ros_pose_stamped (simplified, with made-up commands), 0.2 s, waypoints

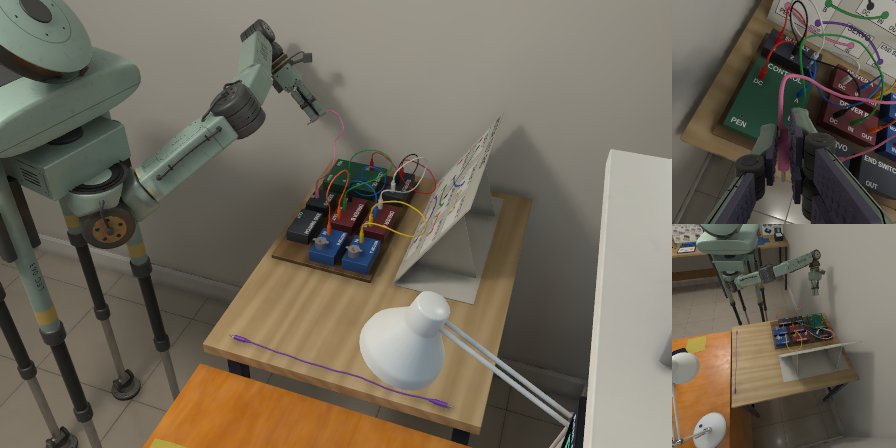R 347 625 221, 65 12 -75, 50 -81 31, 9. Base. Camera 1243 -664 1059, -43 66 -61, 84 54 0
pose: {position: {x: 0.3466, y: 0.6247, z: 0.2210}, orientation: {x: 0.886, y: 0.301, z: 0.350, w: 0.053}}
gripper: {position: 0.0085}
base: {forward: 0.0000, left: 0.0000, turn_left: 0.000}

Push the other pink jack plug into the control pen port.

pose: {position: {x: 0.3627, y: 0.6609, z: 0.1829}, orientation: {x: 0.896, y: 0.180, z: 0.406, w: 0.003}}
gripper: {position: 0.0000}
base: {forward: -0.0001, left: 0.0000, turn_left: 0.000}
